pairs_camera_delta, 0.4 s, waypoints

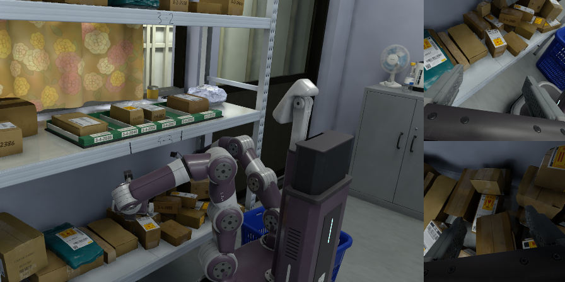R -229 211 1847, -77 61 20, 14 -14 98, 94. L -252 228 1292, -7 33 94, 100 7 5, 94. Base. Camera 956, 7 -95 -31

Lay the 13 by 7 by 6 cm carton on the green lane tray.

R: position x=-12 y=+49 z=-5 rotation rx=+5.0 ry=+3.0 rz=-10.2 | L: position x=+0 y=+0 z=+0 rotation rx=+0.1 ry=+0.0 rz=+0.0
